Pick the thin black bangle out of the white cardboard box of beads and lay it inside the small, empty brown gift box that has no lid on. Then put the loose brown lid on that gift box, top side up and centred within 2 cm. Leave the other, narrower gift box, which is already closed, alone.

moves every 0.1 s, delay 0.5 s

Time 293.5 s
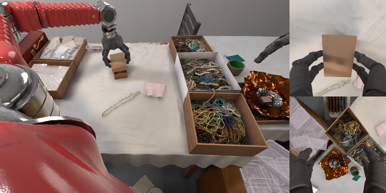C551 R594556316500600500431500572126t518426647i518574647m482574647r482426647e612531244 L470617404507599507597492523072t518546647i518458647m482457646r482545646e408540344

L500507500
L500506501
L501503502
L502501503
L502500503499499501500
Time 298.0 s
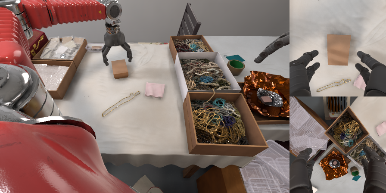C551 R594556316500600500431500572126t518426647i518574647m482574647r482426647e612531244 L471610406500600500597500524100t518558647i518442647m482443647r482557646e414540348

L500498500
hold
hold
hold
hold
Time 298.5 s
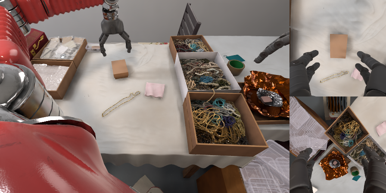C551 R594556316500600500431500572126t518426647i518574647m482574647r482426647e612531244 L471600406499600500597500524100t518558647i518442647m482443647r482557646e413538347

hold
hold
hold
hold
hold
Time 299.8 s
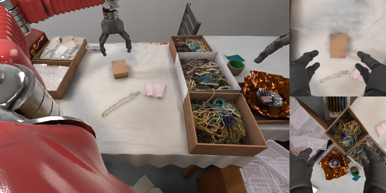C551 R594556316500600500431500572126t518426647i518574647m482574647r482426647e612531244 L471600406499600500597501524100t518558647i518442647m482443647r482557646e414538347

done
